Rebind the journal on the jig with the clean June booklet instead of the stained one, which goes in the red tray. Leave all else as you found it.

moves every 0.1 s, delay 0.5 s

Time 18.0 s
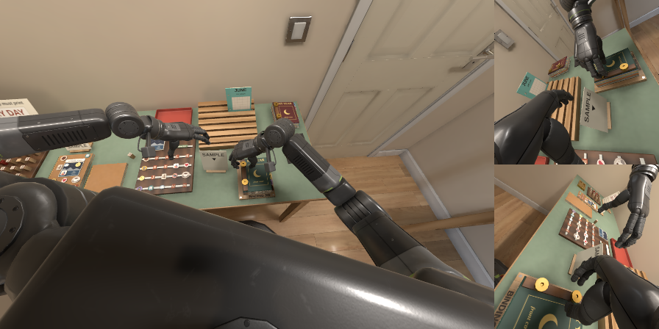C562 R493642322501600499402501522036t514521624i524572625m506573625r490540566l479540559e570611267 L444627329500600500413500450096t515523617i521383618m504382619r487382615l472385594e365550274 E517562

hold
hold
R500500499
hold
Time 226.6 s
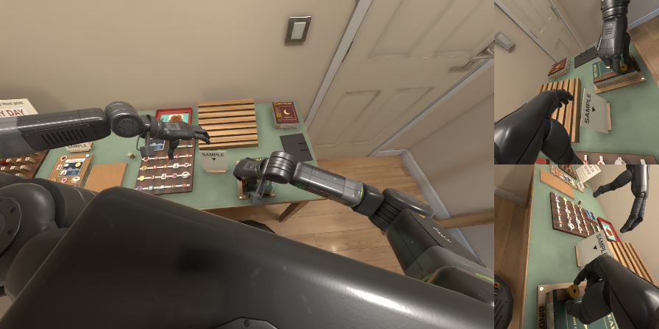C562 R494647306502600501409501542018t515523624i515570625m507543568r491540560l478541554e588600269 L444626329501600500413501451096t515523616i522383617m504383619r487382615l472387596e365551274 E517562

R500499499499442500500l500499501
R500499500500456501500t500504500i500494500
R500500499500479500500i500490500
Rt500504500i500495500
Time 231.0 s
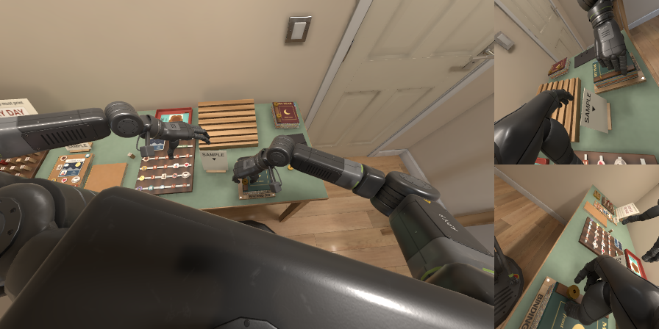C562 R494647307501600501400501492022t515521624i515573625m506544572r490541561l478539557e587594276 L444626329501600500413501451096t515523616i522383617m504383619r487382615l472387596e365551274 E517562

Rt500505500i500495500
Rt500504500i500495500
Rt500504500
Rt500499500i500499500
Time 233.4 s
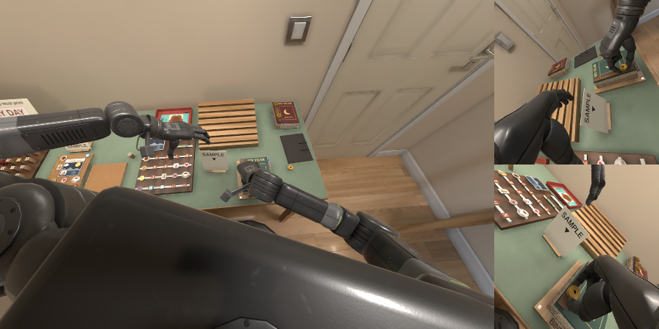C562 R494648307499600500473500596009t515529624i515563625m507545563r490541557l478541552e573618255 L445626329501600500413501451096t515523616i522383617m504383619r487382615l472387596e365551274 E517562

R501499500499444501500t500495500i500506499m500500506r499500503l501499502
R501499500499447501500i500505500r499499503l501498503
R500499500499449501500i500502500m499500506r499500506l500498503
R500499500500449501500m499500504l500499503e487476529
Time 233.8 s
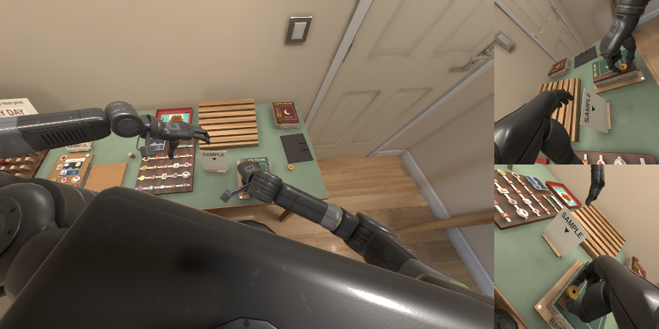C562 R494647307500600500455500589012t514528624i515566625m507544564r491540558l478541553e578615256 L445626329501600500413501451096t515523616i522383617m504383619r487382615l472387596e366551275 E517562

R500499500500448501500m500500503
R501499500499445500500m500500502r500500502l500500502
R500498500499442500500r500500501
R500498499500441500500l500500501
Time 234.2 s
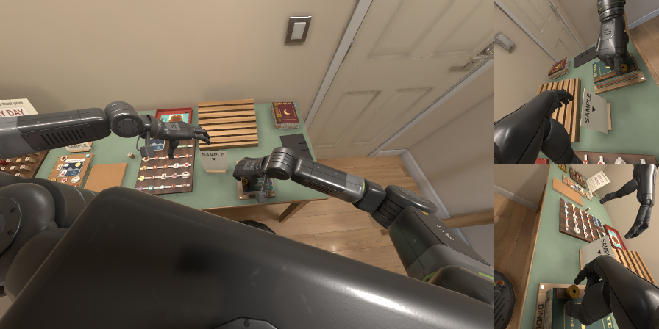C562 R494647306501600500405501531020t514523624i515572625m507543569r490540560l479539555e589599270 L444626329501600500413501451096t515523616i522383617m504383619r487382615l472387596e365551274 E517562

R500499499500452500500t501504500i500496500l500501501
R501500499500474500500i500490500
R501500499500492500500i500496500
R502500499t500503500i500495500
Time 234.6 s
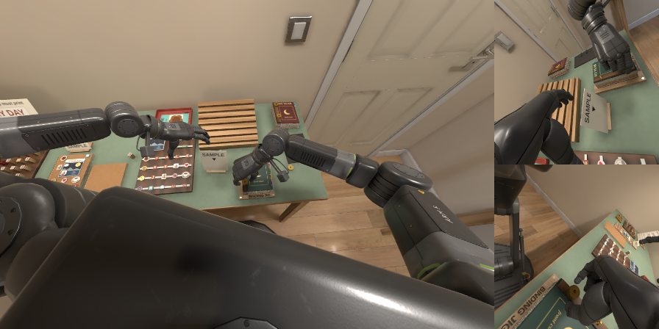C562 R494648307500600501405501468021t514522624i515572625m506543573r490540565l479538558e581591281 L445626329501600500413501451096t515523616i522383617m504383619r487382615l472387596e365551274 E517562

Ri500497500
Rt500503500
R500500499500511500500t500503501i500499500
R501500499500533500500t500503501
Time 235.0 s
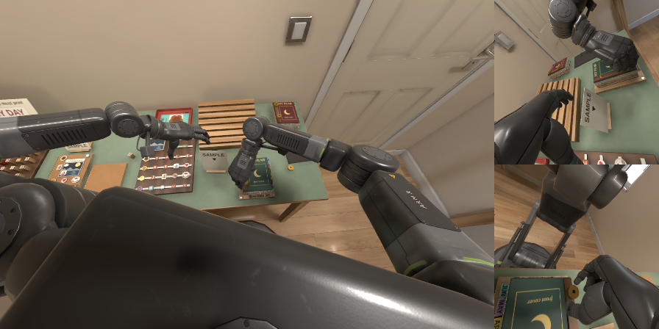C562 R494647306500600500453500412016t515525624i515569625m506543574r490540566l478539559e566587289 L445626329501600500413501451096t515523616i522383617m504383619r487382615l472387596e366551274 E517562

R502500500500550500500t500502500i500495499e543510481
R502499500500557500500t501506498i501490498m500500498r500501498l501500498
R501499499500557501500t502508497i502488497m500500497r500500497
R501499499501554501500i502490497m500500497r500500497l501501497e530515472
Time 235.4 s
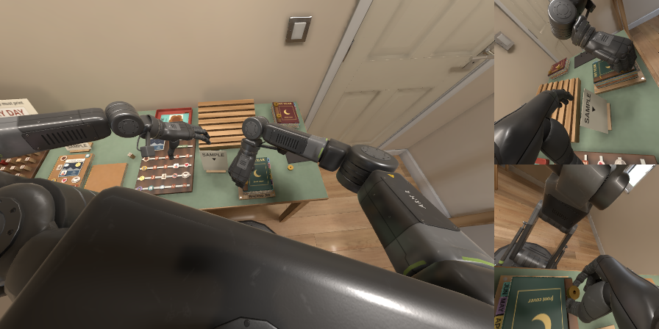C562 R494648307500600500453500411012t515527624i515565626m506543574r490540566l478539559e565587289 L445626329501600500413501452096t515523616i522383617m504383619r487382615l472387596e365551274 E517562

R500499499501550501500t501507498i501492497m500500497r500500497
R500499499500549501500t502509498i501491497m500500497r500500497l501500498
R501499499500549500500t502510497i501490497m500500497r500500497l500500498
R501498499501551500500m500500497l500500498
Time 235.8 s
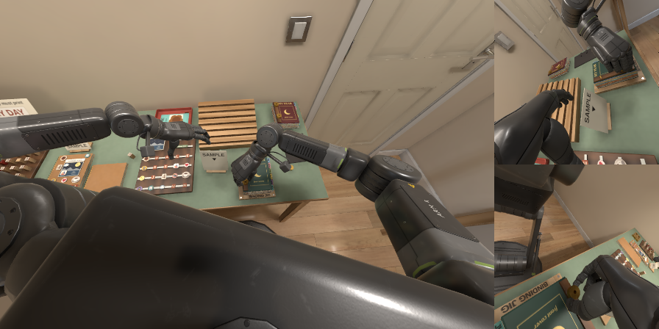C562 R494648307501600500412501453010t514529625i515564626m506543573r490540565l478539559e580590282 L445626329501600500413501451096t515523616i522383617m504383619r487382615l472387596e366551274 E517562

R501498500501555500500m500500497r500501497l500500498
R500498500501558500500m500500497l500501498
R500498500501559500500t502509498
R500498499501544500500t501504499i501495499
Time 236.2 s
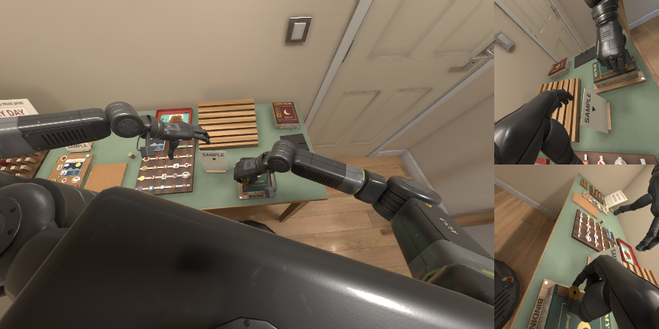C562 R494648306500600500403500526010t514528624i516562625m506543569r490540561l479540556e589597271 L445626329501600500413501451096t515523616i522383617m504383619r487382615l472387596e366551274 E517562

R501497499500522499500t499500500i500501500m500500502r500499501l500499501
R501497500500491499500t500499500m500500502
R501498501500464499500t500498500i500501500
R502499500500447499500t500497500i500501500e544469525
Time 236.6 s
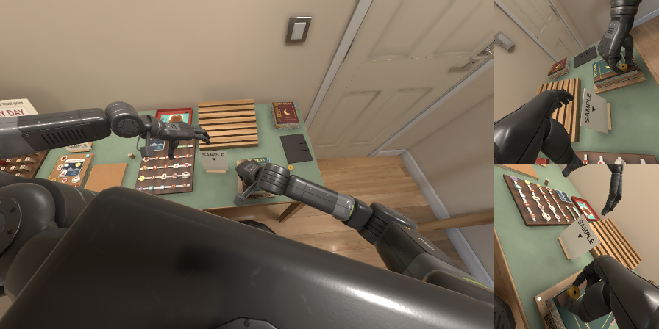C562 R494648307500600499439500580009t515529624i515563625m506543566r490540559l479540553e581613259 L445626329501600500413501451096t515523616i522383617m504383619r487382615l472387596e365551274 E517562

R502499500500442500500t500496500i500503500
R502499500500443501500t501496500i500507499m500500502r500500503l501500502
R501498500500446501500t501497500i500507499m500500505l501499504
R500498501500449501500i500504500m500500506r500499503
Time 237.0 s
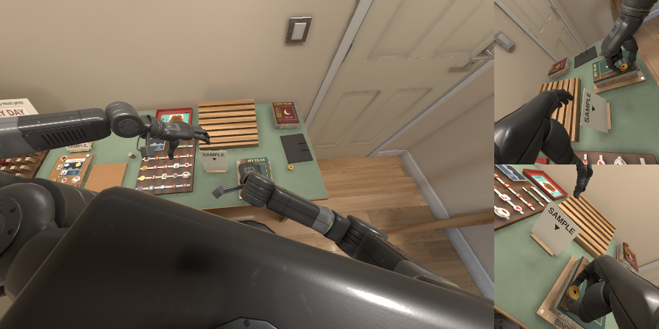C562 R494648307500600500478500598011t514528624i515565626m506543566r490540559l478540553e572618255 L445626329501600500413501451096t515523616i522383617m504383619r487382615l472387596e366551275 E517562

R501498501500450501500t500499500m500500505r500500502l500500504
R501499501499450500500r500500502l500500502
R501499500499447500500r500500502l500500502
R500499500500444500500r500500502
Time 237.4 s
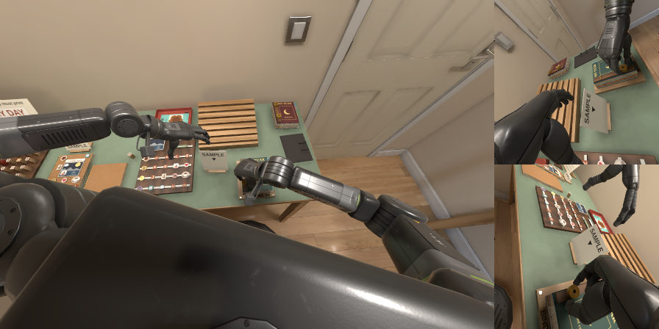C562 R494647306501600500422501562016t514525624i515568626m506543567r490540559l478540554e587604266 L445626329501600500413501451096t515523616i522383617m504383619r487382615l472387596e365551274 E517562

R500499500500442501500
R500499499499444500500t500501500i499498500r500501502
R500499499500463500500t500504500i499493500
R501500499500484500500i500493500
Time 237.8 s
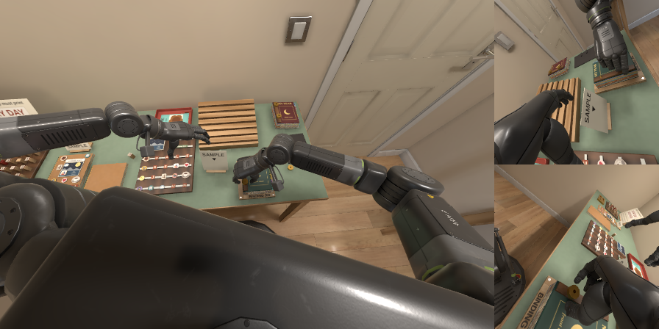C562 R494648307501600501401501485021t515522624i515573625m506543573r490539563l479539559e586591279 L444626329501600500413501451096t515523616i522383617m504383619r487382615l472387596e365551274 E517562

hold
Rt500503501i500495500
hold
Rt500503500
